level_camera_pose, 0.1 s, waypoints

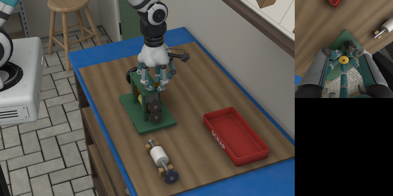R -20 836 1242, 0 100 0, -98 0 -20, 25, tips 0 -21 146, 21 -4 147, 13 16 145, -12 17 145, -20 -7 147. Base. Camera 986, -3 58 81, 100 6 0
R495709560500600500402500480025t500500500i500500500m500500500r500500500l500500500 B500500500

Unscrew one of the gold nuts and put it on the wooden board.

R495709561500600500402500480030t500498500i502497499m501502500r499502500l499500499
